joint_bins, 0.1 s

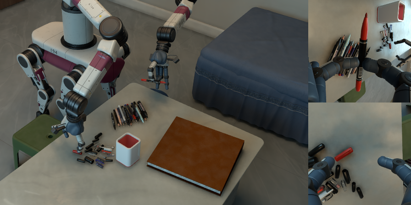R joints 115 10 -55 77 -97 58 -73, 506 -577 53, -17 3 -98, -96 20 17, 68, tips 0 -51 145, 23 102 130, 0 35 138, -23 100 131. L joints 99 18 86 97 51 37 -5, 618 -144 168, 22 -69 -69, -15 -72 67, 3, tips 0 13 129, 23 -89 140, 0 -8 132, -23 -77 146. Torso joints 23. Camera 1419 -1468 1240, -41 68 -61, 83 55 6

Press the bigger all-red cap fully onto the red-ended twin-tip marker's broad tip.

127 130 128 125 128 130 143 103 128 130 125 128 128 128 128 125 128 128 128 128 128 128 128 128 128 128 128 0 128 128 128 128 128 128 128 128 128 128 128 128 128
